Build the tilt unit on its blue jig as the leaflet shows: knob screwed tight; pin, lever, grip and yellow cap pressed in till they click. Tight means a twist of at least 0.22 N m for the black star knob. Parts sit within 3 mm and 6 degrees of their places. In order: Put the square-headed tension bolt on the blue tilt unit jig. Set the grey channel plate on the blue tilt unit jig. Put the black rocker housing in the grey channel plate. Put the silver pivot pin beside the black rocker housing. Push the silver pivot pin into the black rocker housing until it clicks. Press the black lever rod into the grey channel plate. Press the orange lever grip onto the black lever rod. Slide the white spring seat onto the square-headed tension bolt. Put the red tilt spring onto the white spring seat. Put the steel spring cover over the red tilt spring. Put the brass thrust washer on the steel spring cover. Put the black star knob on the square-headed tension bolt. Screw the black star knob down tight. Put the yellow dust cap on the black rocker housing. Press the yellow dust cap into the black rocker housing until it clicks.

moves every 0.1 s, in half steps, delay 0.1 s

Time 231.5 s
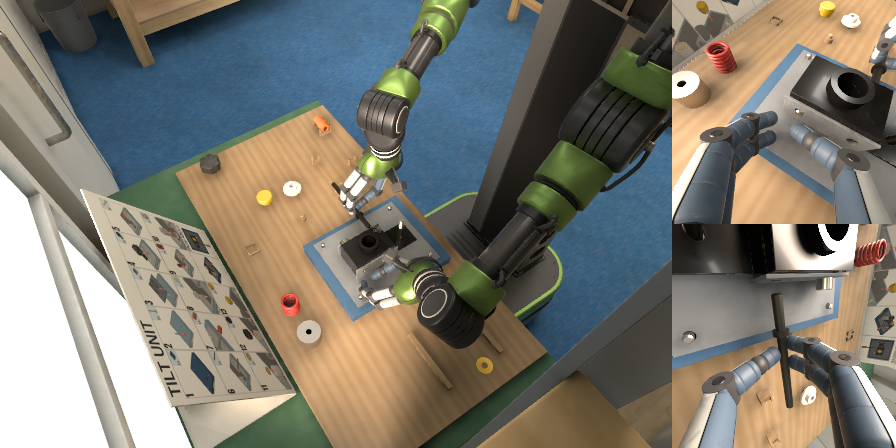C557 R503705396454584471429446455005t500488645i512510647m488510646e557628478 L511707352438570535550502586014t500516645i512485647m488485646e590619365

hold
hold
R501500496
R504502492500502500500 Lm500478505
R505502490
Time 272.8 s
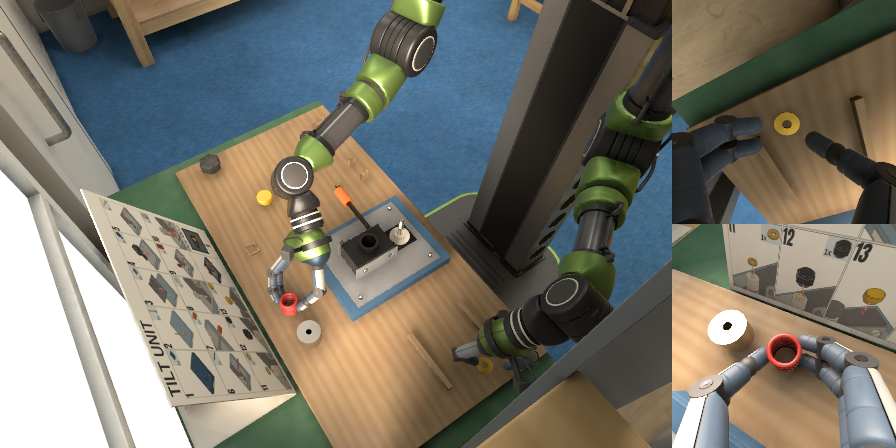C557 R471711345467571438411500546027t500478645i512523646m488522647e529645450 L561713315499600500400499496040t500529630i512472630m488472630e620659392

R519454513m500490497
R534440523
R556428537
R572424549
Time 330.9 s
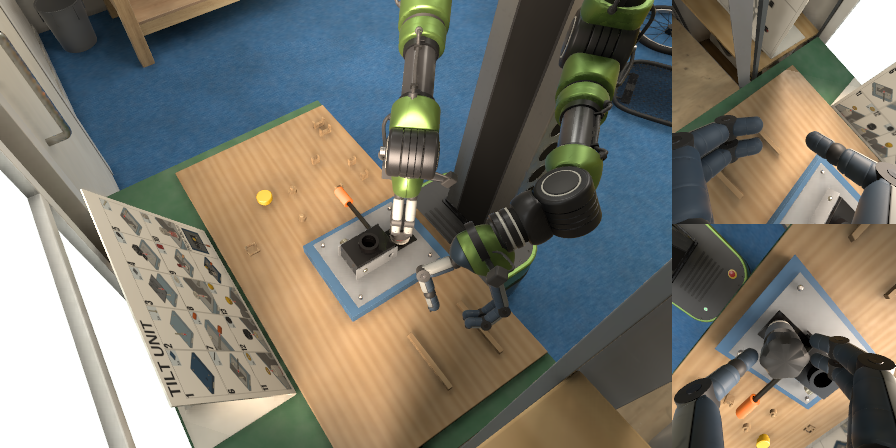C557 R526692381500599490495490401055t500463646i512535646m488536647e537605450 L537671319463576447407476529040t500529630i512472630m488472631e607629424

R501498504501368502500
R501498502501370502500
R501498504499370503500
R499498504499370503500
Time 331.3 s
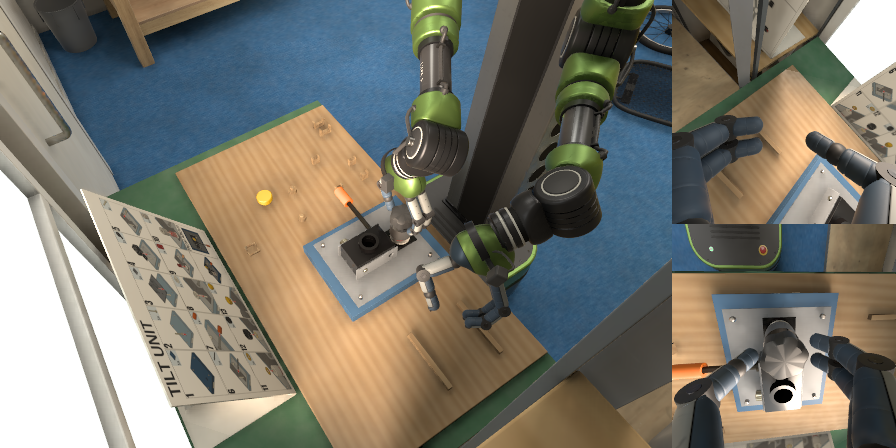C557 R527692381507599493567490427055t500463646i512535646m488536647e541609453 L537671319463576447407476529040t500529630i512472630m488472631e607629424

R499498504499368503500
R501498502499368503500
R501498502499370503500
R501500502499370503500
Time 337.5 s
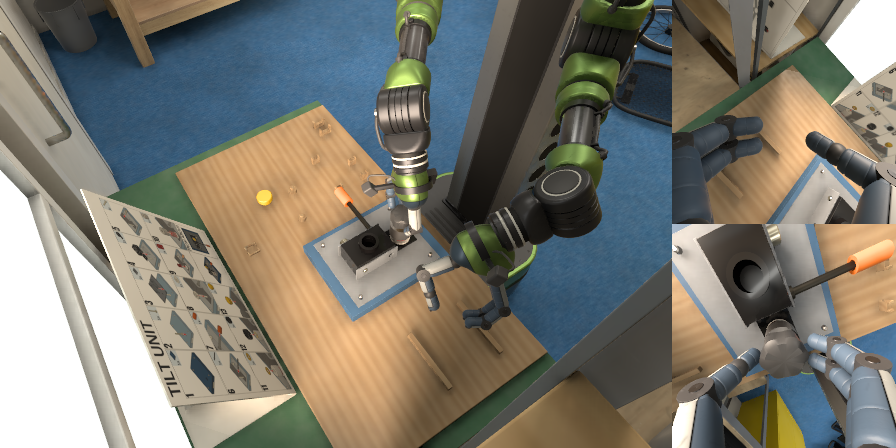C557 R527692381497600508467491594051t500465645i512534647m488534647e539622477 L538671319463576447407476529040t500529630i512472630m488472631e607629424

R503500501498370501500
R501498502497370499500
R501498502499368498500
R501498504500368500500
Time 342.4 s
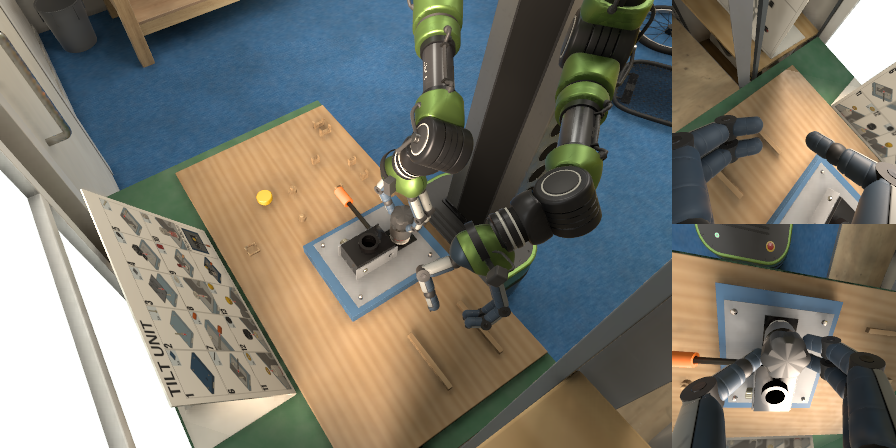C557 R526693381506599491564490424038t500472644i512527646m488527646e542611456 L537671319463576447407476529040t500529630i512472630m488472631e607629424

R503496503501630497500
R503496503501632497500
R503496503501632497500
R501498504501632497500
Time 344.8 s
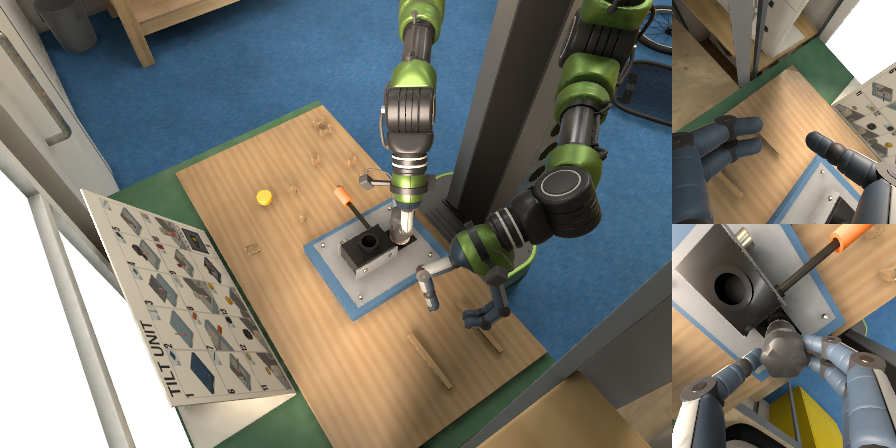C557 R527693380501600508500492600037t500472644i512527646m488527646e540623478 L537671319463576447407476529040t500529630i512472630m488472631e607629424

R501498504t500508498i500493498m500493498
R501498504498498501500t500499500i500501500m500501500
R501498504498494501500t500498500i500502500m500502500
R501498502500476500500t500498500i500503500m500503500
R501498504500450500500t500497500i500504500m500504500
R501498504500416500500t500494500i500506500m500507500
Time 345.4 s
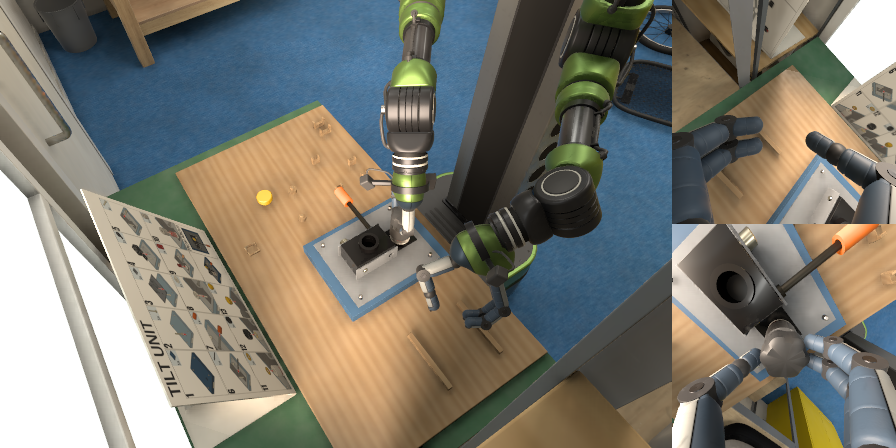C557 R527693380500600508496492600043t500469644i512530646m488529646e540623478 L538671319463576447407476529040t500529630i512472630m488472631e607629424

R501500504500390500500
R501498502498374501500t500497501
R503498501498366501500
R503498501497364499500t500499501
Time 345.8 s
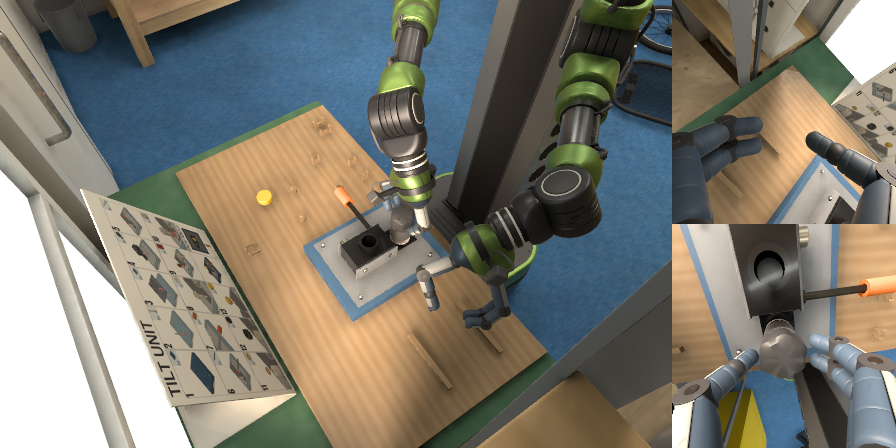C557 R527693381495600507441491580054t500464645i512535646m488535646e538621474 L537671319463576447407476529040t500529630i512472630m488472631e607629424

R503498501499364498500
R501498504499364498500
R501496504500366500500
R501498504500366500500
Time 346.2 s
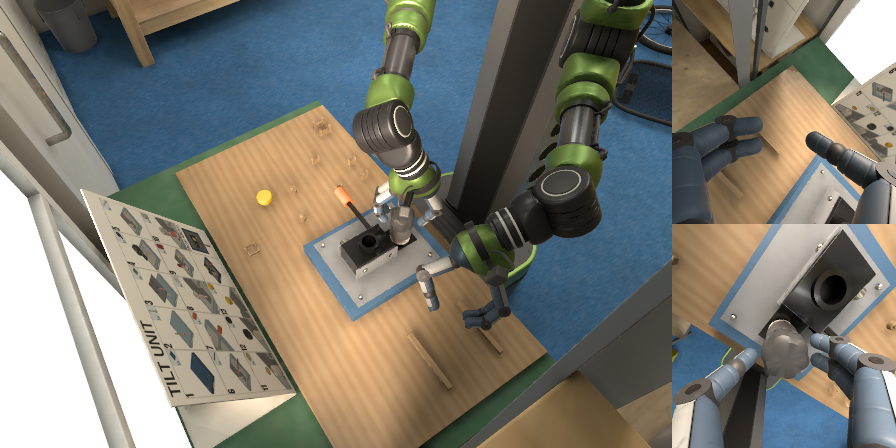C557 R527693381491600500401491512056t500463646i512535646m488536646e534616465 L537671319463576447407476529040t500529630i512472630m488472631e607629424

R501496504501366502500
R501496504501364502500
R501496504501364502500
R499498504503366501500
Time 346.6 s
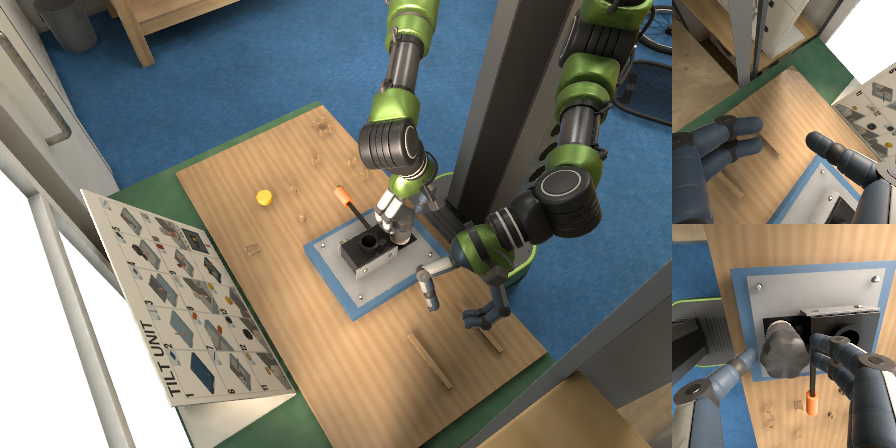C557 R527693381493600493424490436056t500463646i512535646m488536646e534609454 L537671319463576447407476529040t500529630i512472630m488472631e607629424

R499498504503366501500
R499498504501366502500
R501498504501364502500
R501498504501364502500
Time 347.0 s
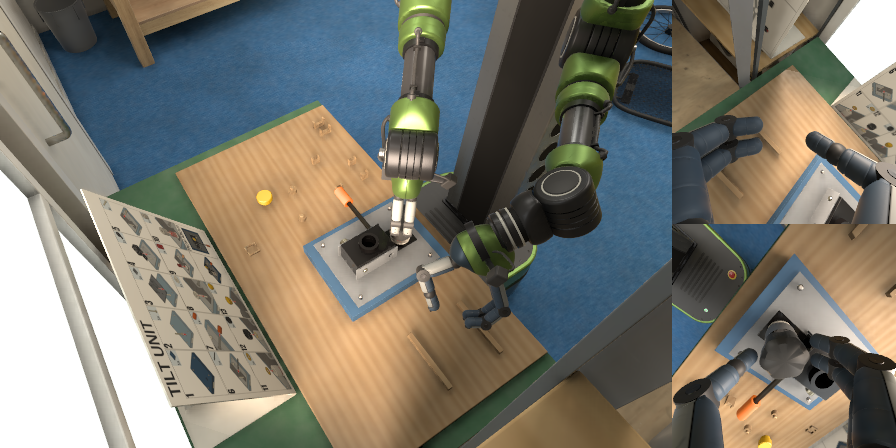C557 R527693381500599490494490401056t500463646i512535646m488536646e537605449 L537671319463576447407476529040t500529630i512472630m488472631e607629424

R501498504501364502500
R499498503499366503500
R499498504499366503500
R499498503499366503500
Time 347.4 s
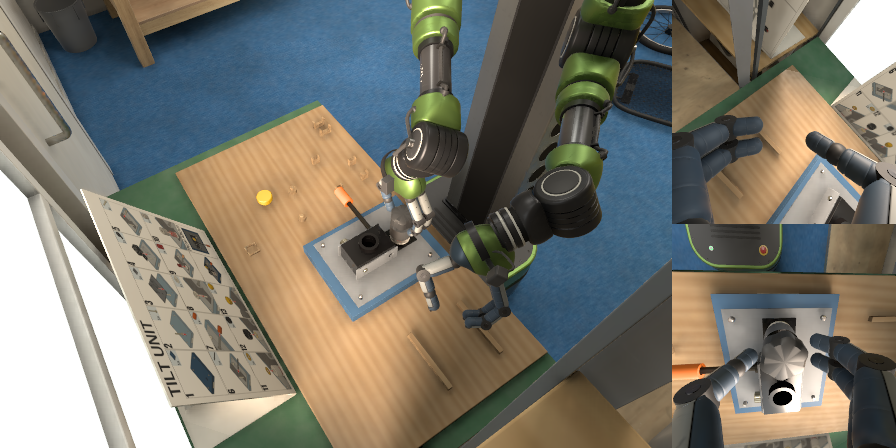C557 R527693381508599493568490428056t500463646i512535646m488536646e541610454 L538671319463576447407476529040t500529630i512472630m488472631e607629424

R501498502499372503500
R499498503499410504500
R499498504499454503500
hold
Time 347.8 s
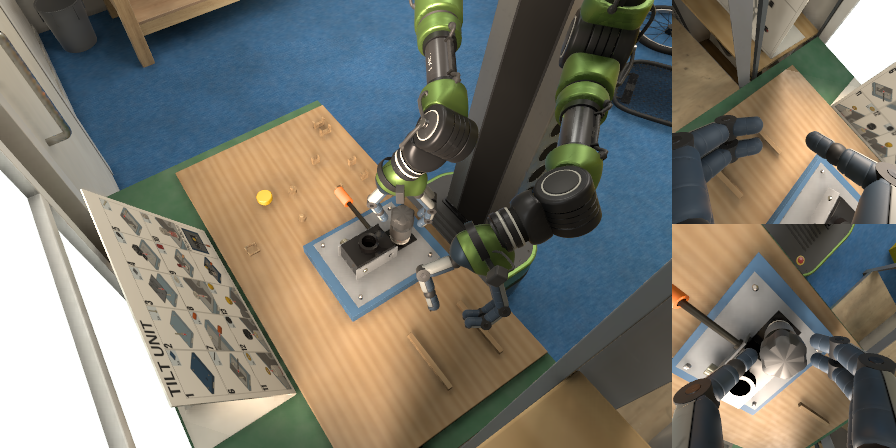C557 R526693381510600499599490493056t500463646i512535646m488536646e543616464 L537671319463576447407476529040t500529630i512472630m488472631e607629424

hold
hold
R501500502t500504500i500496501m500496501
Rt500505500m500495501
Rt500505500i500495500m500495500
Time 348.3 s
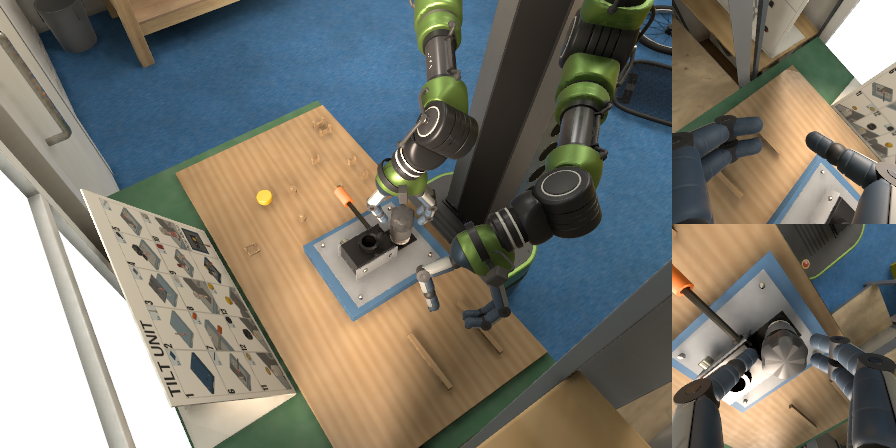C557 R526693381509600499600491499054t500463646i512535646m488535647e543617465 L537671319463576447407476529040t500529630i512472630m488472631e607629424

R501498502500502500500t500505500i500495500m500494500
R500498500t500505500i500495500m500494500
R500498500500506500500t500505500i500495500m500494500
R501500502500524500500t500501500i500499500m500499500
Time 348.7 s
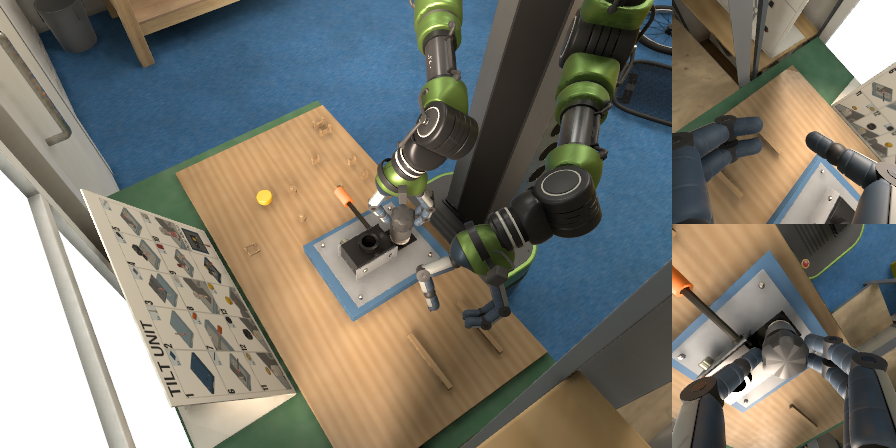C557 R526693381509600499600491499043t500469646i512529647m488529647e543617465 L537671319463576447407476529040t500529630i512472630m488472631e607629424

R501500504500550500500t500511497i500492498m500492498
R501498504500580500500t500522492i500484495m500484495
R501498504500604500500t500529488i500478493m500478492
R503498501500620500500
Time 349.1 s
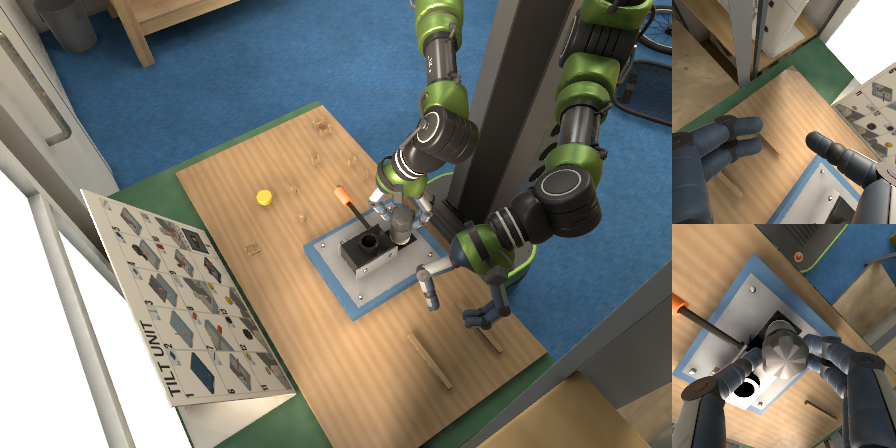C557 R526693381509600497596490474039t500471645i512528646m488527647e543615461 L537671319463576447407476529040t500529630i512472630m488472631e607629424

R503496501502626499500t500527490
R503496503501626497500t500526490
R503496501501626497500
R503496501501626497500
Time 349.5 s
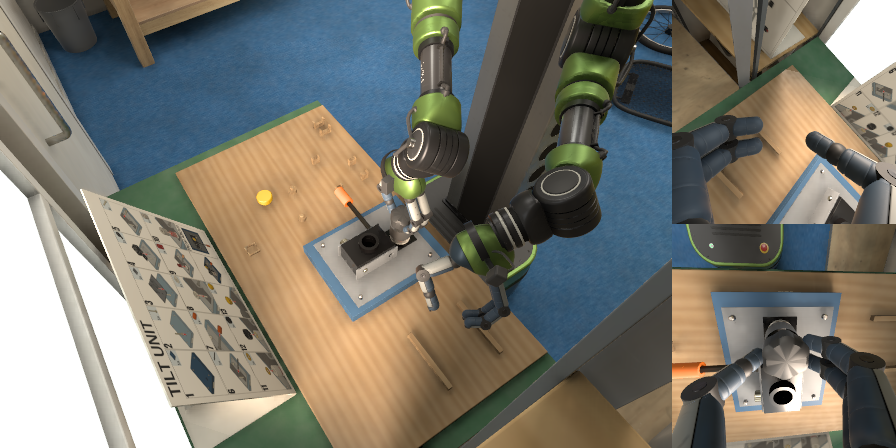C557 R526693381505600492554490416038t500472645i512528646m488527646e540608452 L537671319463576447407476529040t500529630i512472630m488472631e607629424

R504496501501626497500
R504496501499628498500
R504496501499628498500
R502496499499628498500
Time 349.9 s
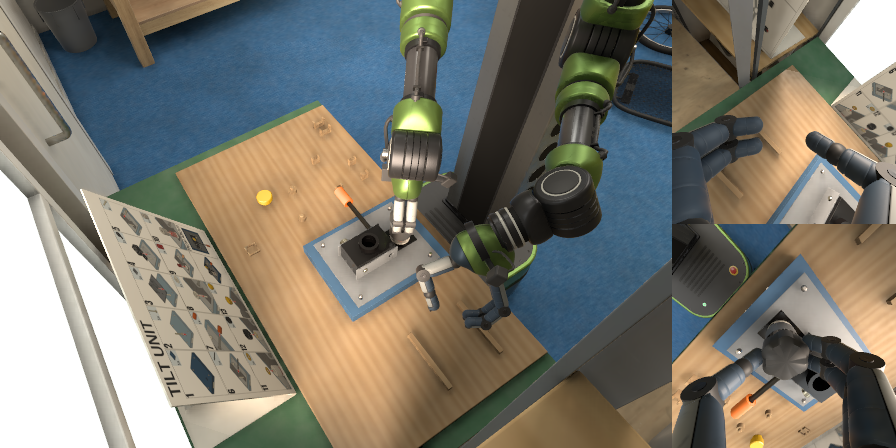C557 R527693381498600490481490402038t500472645i512527646m488526646e536605449 L537671319463576447407476529040t500529630i512472630m488472631e607629424

R502496499501628497500
R502496499499626496500
R501496497499624496500
R502496499499610496500
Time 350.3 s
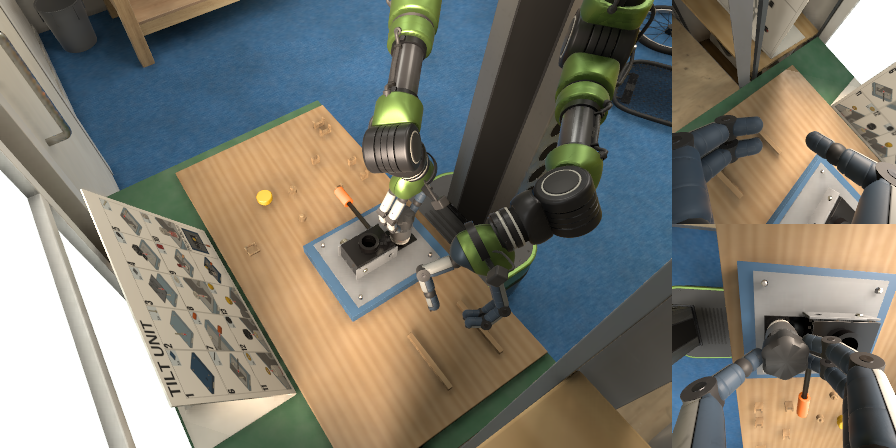C557 R527693381492600495419491442038t500472645i512527646m488526646e534609454 L538671319463576447407476529040t500529630i512472630m488472631e607629424

R502496499499594498500
R502496499499572498500
R502496499497554499500
R500496500497534499500
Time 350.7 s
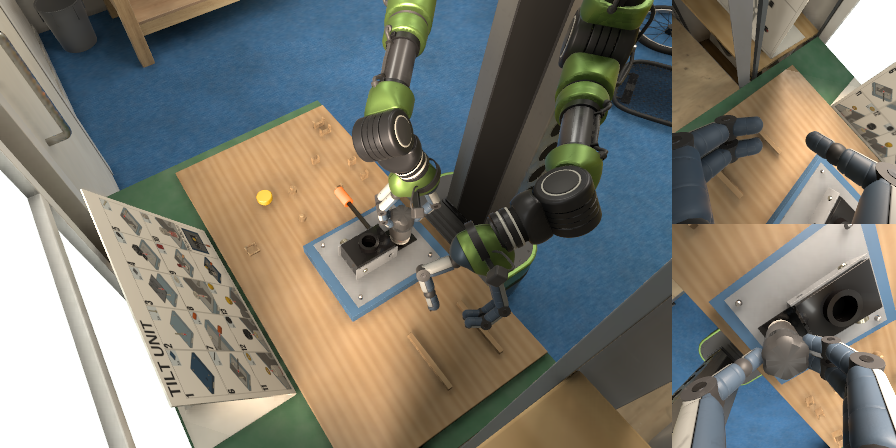C557 R527693381491600500400491496038t500472645i512527646m488527646e534614461 L537671319463576447407476529040t500529630i512472630m488472631e607629424

hold
hold
hold
R501496504500510500500
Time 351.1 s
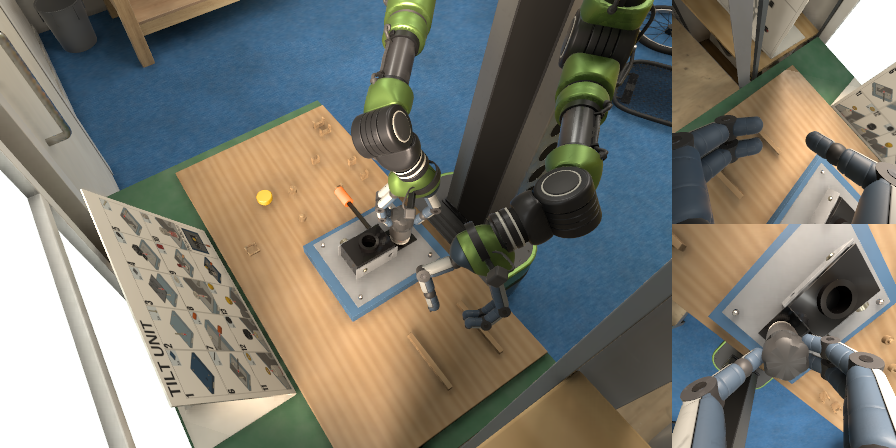C557 R527693380492600500401492510038t500472644i512527646m488528646e534615463 L537671319463576447407476529040t500529630i512472630m488472631e607629424

R501496504500520500500
R501496504500536500500
R501498504500548500500
R502498506500542500500m500476492
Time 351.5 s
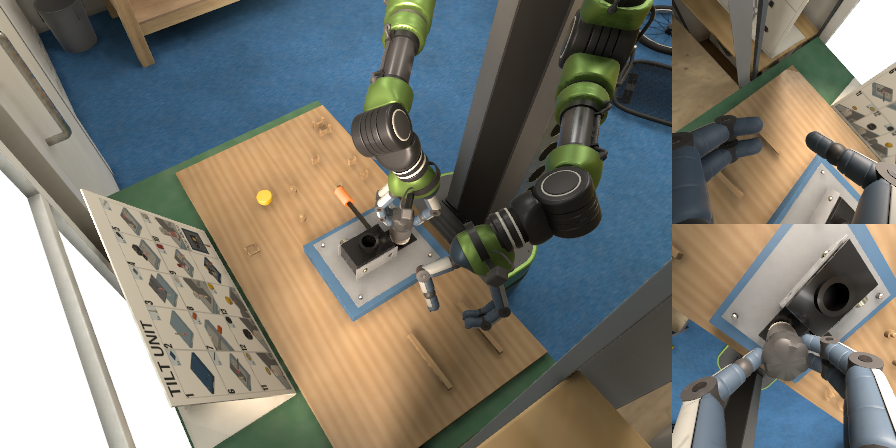C557 R527693380492600501402492519037t500472644i512525646m488528646e534616464 L537671319463576447407476529040t500529630i512472630m488472631e607629424

hold
hold
hold
hold
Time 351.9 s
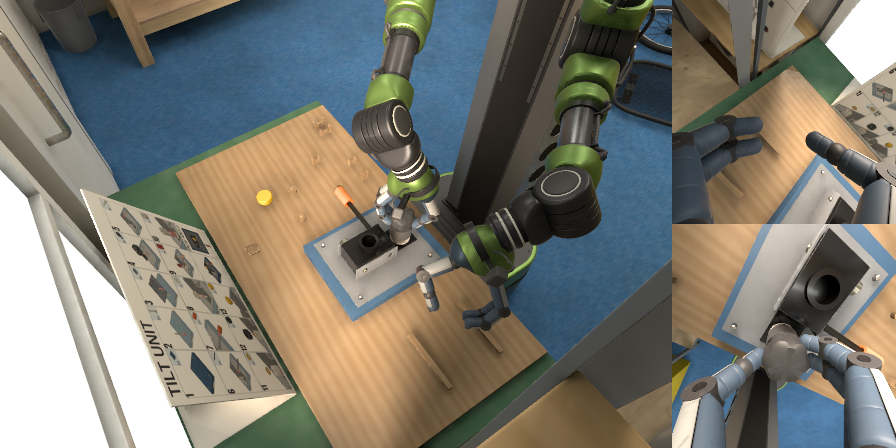C557 R526693379492600502406492534037t500473644i512524646m488529646e535617467 L537671319463576447407476529040t500529630i512472630m488472631e607629424

R503498510t500513497i500491498m500487497
R503498510500506500500t500499500i500499500m500499500
Rt500499500i500501500m500501500
R503496510t500498500i500503500m500502500
R502484508t500497500i500503500m500503500
R502470506t500494500i500508500m500506500
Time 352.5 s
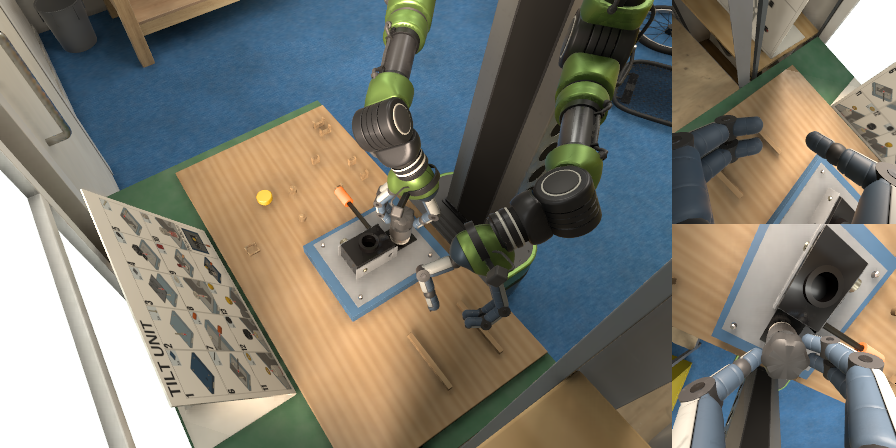C557 R527693380492600502407492536042t500470644i512527647m488531647e535617467 L537671319463576447407476529040t500529630i512472630m488472631e607629424

R501462502t500493501i500509500m500504500
R501464502t500496501i500507500
R501476502i500503500
hold
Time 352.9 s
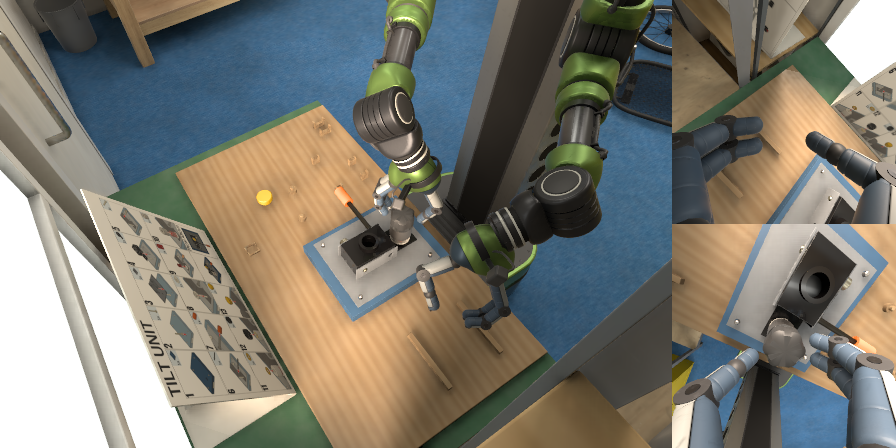C557 R527687380492600502407492536055t500464645i512536647m488535647e535618469 L537671319463576447407476529040t500529630i512472630m488472631e607629424

hold
hold
R494480506498502501500t500503500i500496500m500497500
R483466512498506501500t500506499m500495499
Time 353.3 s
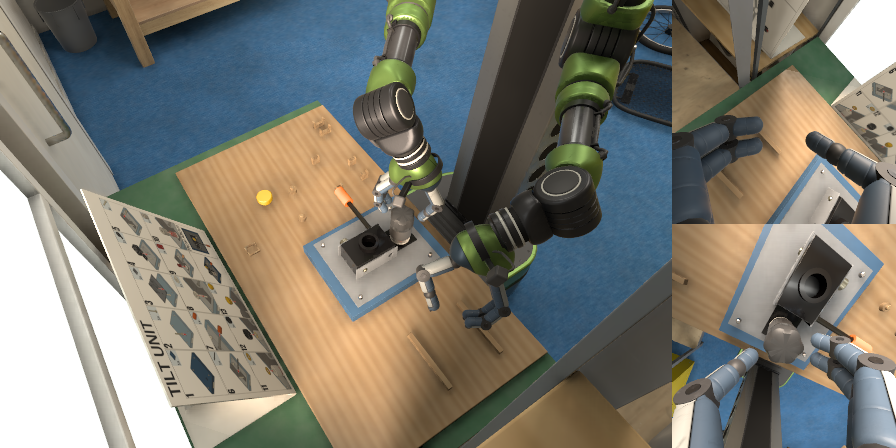C557 R527686380492600502407492536055t500464645i512536647m488535647e535618469 L537671319463576447407476529040t500529630i512472630m488472631e607629424

R457462522496510501500t500503500i500497500m500497500
R429472535494514500500t500506499i500495499m500495499
R402492543492514500500t500499501i500499500m500500501
R386510552492514502500m500501500
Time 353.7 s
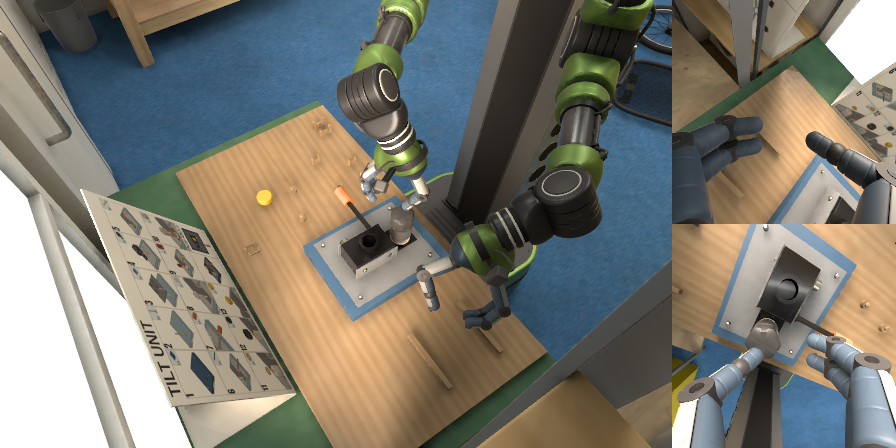C557 R518680384492600500410493542044t500469645i512531646m488530646e534620473 L538671319463576447407476529040t500529630i512472630m488472631e607629424

R379524555494514502500
R377532555494514502500t500499500
R379538555494514502500
R379540555493514504500
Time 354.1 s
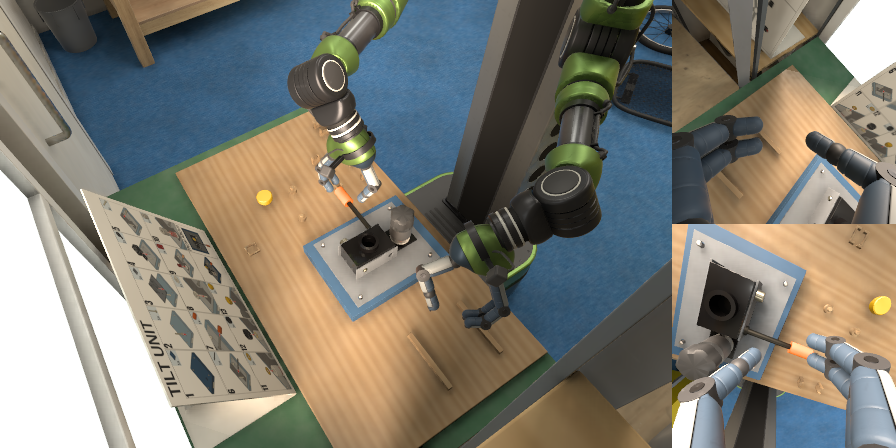C557 R497685392492600496414495550048t500467646i512532647m488532646e529621478 L537671319463576447407476529040t500529630i512472630m488472631e607629424

R381544554493514504500
R381546554495514504500
R383548554495514504500
R384550551493514504500
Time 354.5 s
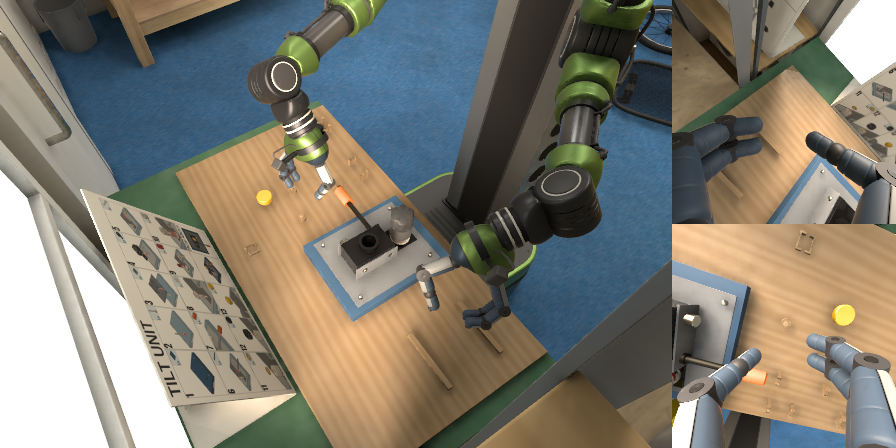C557 R476693401490599494418495558048t500467646i512532647m488532646e522621481 L537671319463576447407476529040t500529630i512472630m488472631e607629424

R392552549493514504500
R403552545493514504500
R429548535495514504500
R455540523495512504500
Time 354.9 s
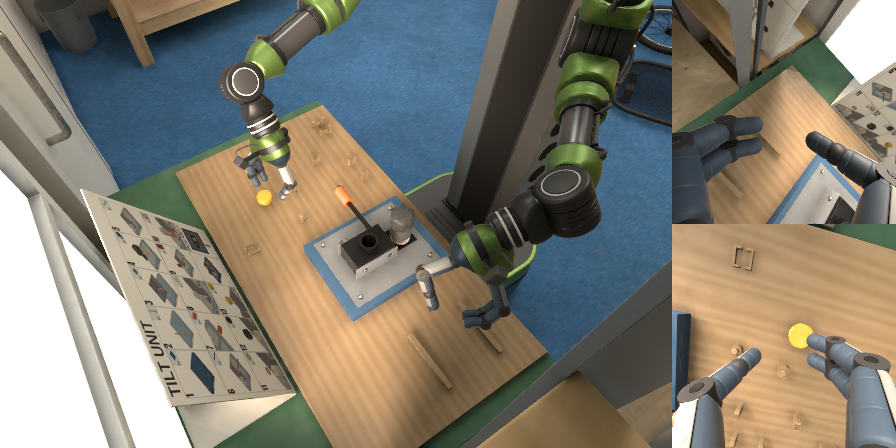C557 R457702409488599490424497564048t500467646i512532647m488532646e512617480 L537671319463576447407476529040t500529630i512472630m488472631e607629424

R477524513
hold
hold
hold
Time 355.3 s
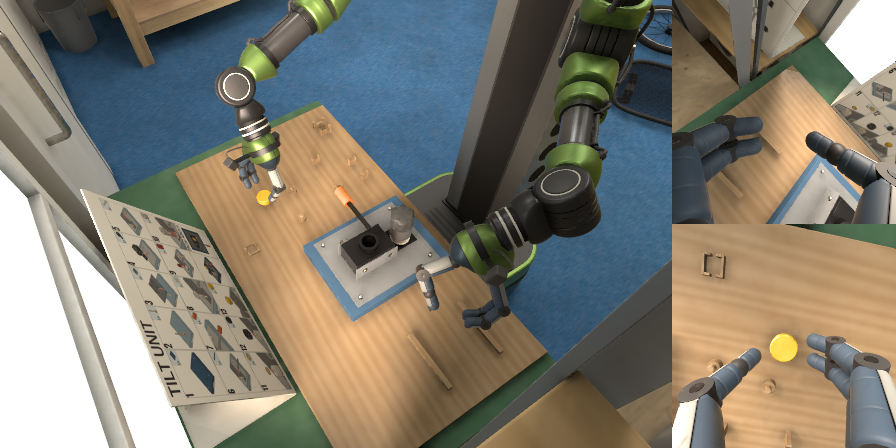C557 R452707411486598489426497568048t500467646i512532647m488532646e507615479 L537671319463576446407476529040t500529630i512472630m488472631e607629424

hold
hold
R502498499
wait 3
R504514505
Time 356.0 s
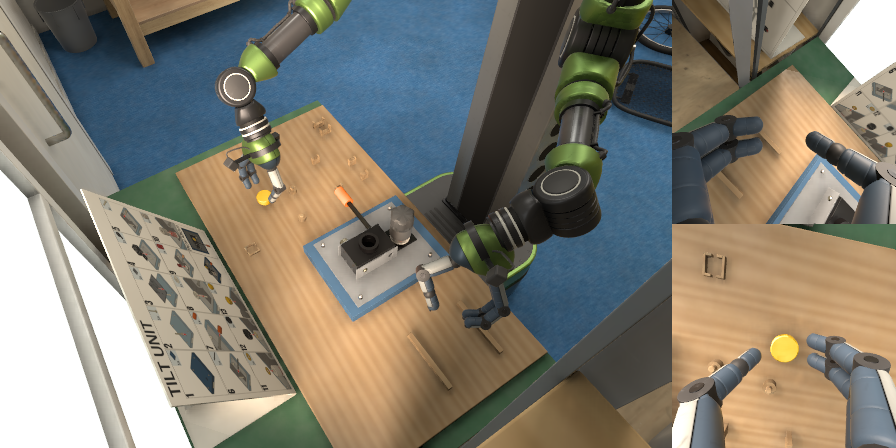C557 R452707410486598489426497568048t500467646i512532647m488532646e507615479 L537671319463576447407476529040t500529630i512472630m488472631e607629424

R502530508
R502538508
R502534506
R501520504
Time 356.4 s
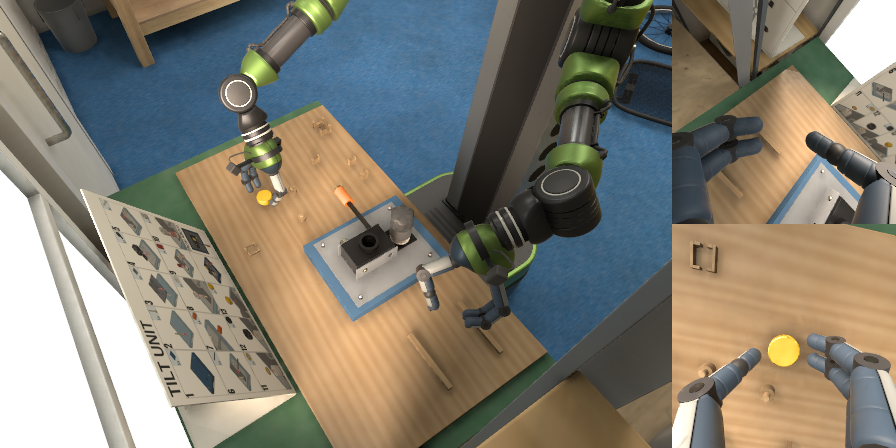C557 R452712411486598489426497568048t500467646i512532647m488532646e505613477 L537671319463576446407476529040t500529630i512472630m488472631e607629424

hold
R503500501
hold
hold
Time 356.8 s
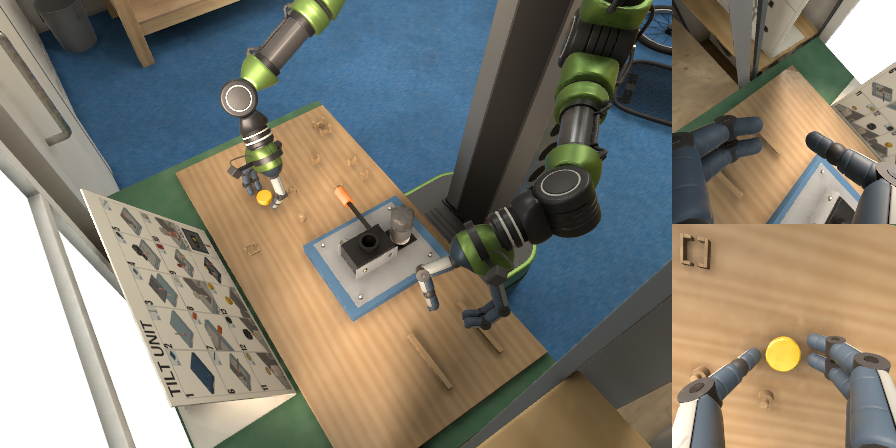C557 R452714411486598489426497568048t500467646i512532647m488532646e503611476 L537671319463576447407476529040t500529630i512472630m488472631e607629424

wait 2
R501498502t500505500i500495500m500495500
hold
Rt500505500i500495500m500495500
R501498502500502500500t500505500i500495500m500495500
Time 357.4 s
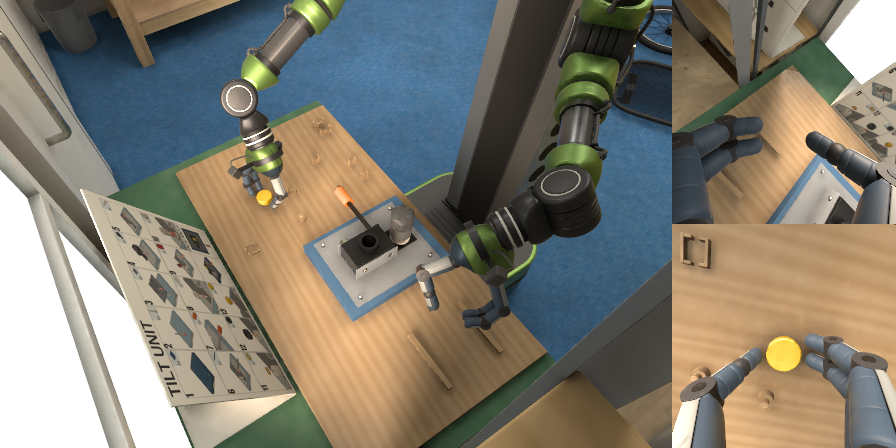C557 R453714411486598489426497568042t500470646i512529647m488529646e503611476 L537671319463576447407476529040t500529630i512472630m488472631e607629424

Rt500505500i500495500m500495500
Rt500505500i500495500m500495500
Rt500505500i500495500m500495500
Rt500501500i500499500m500499500
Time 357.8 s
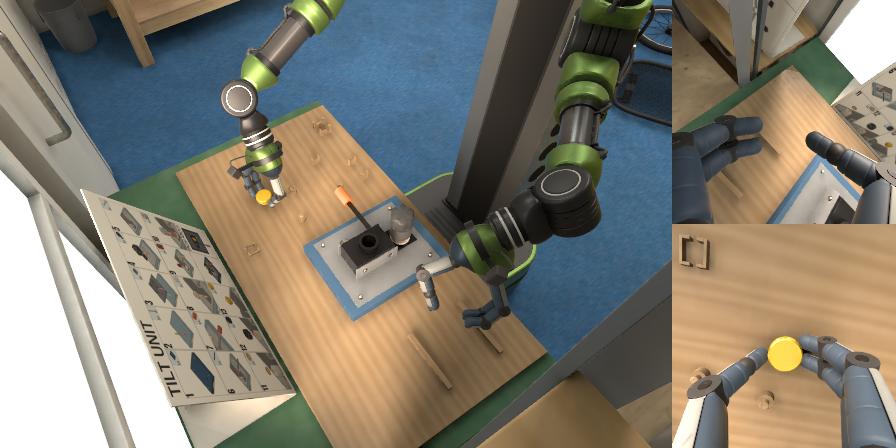C557 R452714411486598490427497568031t500476646i512524647m488524647e503611476 L537671319463576446407476529040t500529630i512472630m488472631e607629424

Rt500506498i500496499m500496499
Rt500512495i500491497m500492497
R503498501500498500500t500516494i500488496m500488496
R503496501t500514495
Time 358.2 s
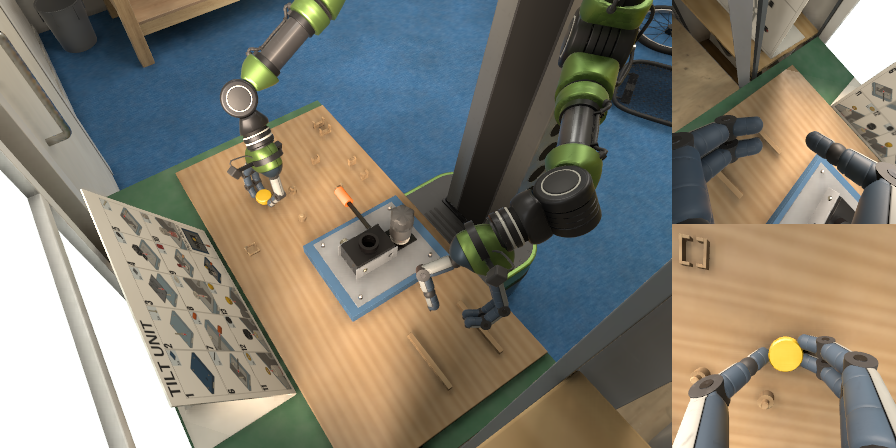C557 R452714411486598490427497568028t500478645i512523647m488523646e503611476 L537671319463576447407476529040t500529630i512472630m488472631e607629424

R503484501i500487496m500488496
R508472500500498500500
R524460488500494500500
R544454472500490500500
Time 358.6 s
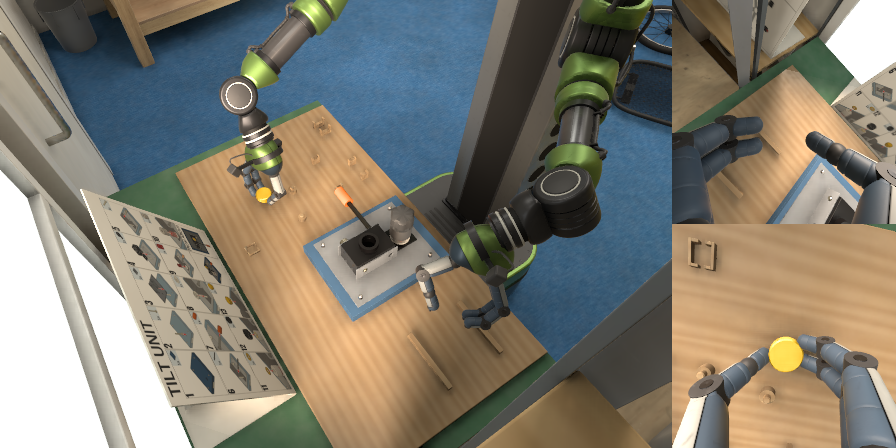C557 R453711411486598489426497567027t500478645i512522647m488522646e505612477 L537671319463576447407476529040t500529630i512472630m488472631e607629424

R565452454500490500500
R583452443500490500500
R593454437500490500500
R597456434500488500500
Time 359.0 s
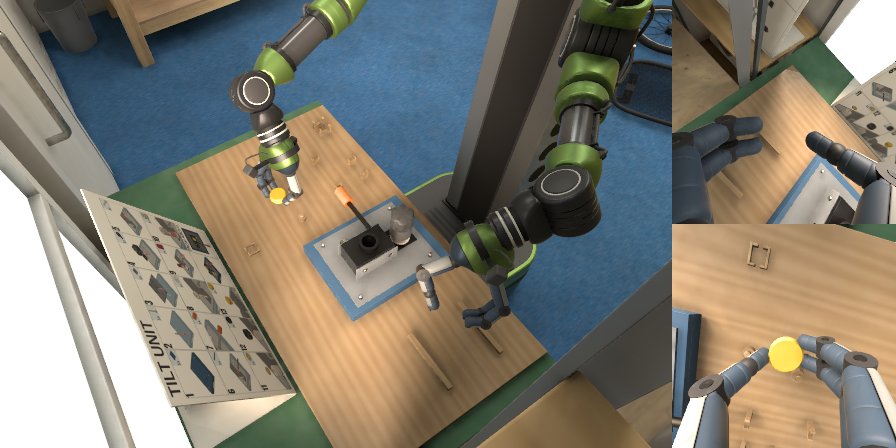C557 R464703403487598489422496563027t500478645i512522647m488522646e513617479 L537671319463576446407476529040t500529630i512472630m488472631e607629424

R598458432500488500500
R598460432498490501500
R598462432498490501500
R600464431499490498500
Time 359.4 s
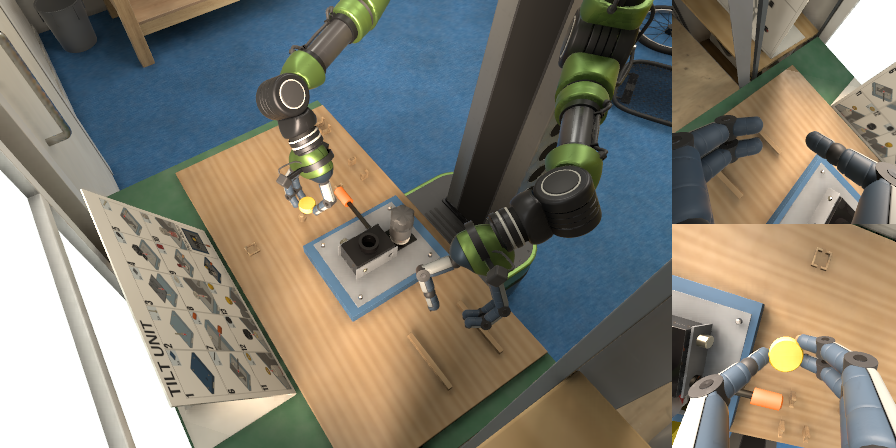C557 R482696391487598488418496557027t500478645i512522647m488522646e521619477 L537671319463576447407476529040t500529630i512472630m488472631e607629424

R600466431499490498500
R598468432499488498500
R593476435498488501500
R585484442498488501500
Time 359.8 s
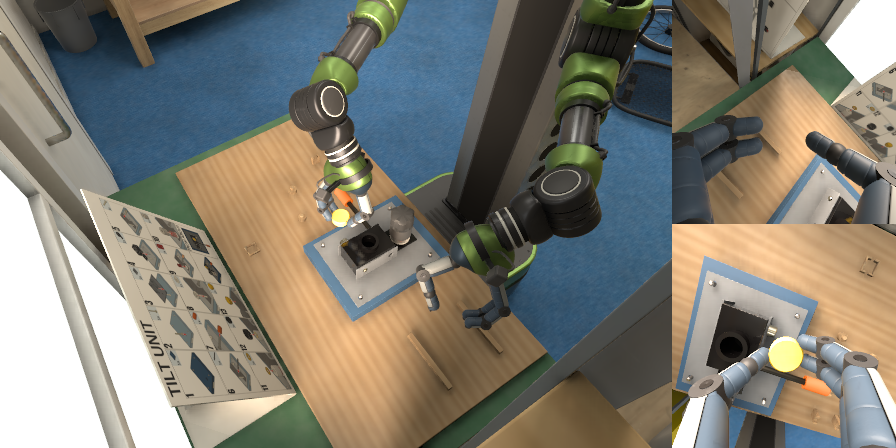C557 R499690378488598487415496552027t500478645i512522647m488522646e526618472 L537671319463576447407476529040t500529630i512472630m488472631e607629424

R564496457500490500500
R542506472499492498500
R522508489
R510504497
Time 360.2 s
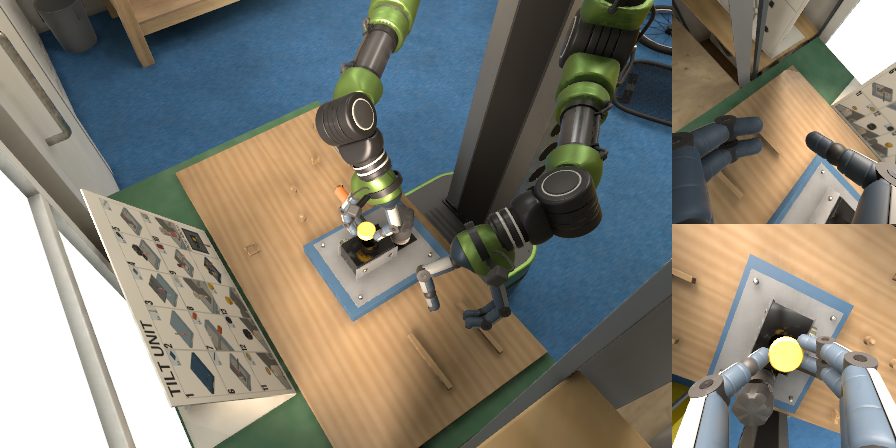C557 R509690371489598487412496547027t500478645i512522647m488522646e529616466 L538671319463576447407476529040t500529630i512472630m488472631e607629424

hold
hold
hold
hold
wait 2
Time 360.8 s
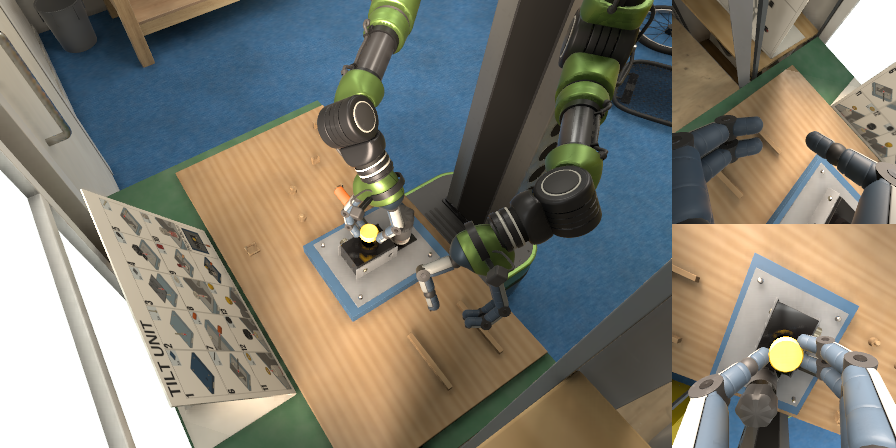C557 R510691370489598486412497546027t500478645i512522647m488522646e529616466 L538671319463576447407476529040t500529630i512472630m488472631e607629424

R499498504
hold
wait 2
R503506501496498501500
R502514499494498500500
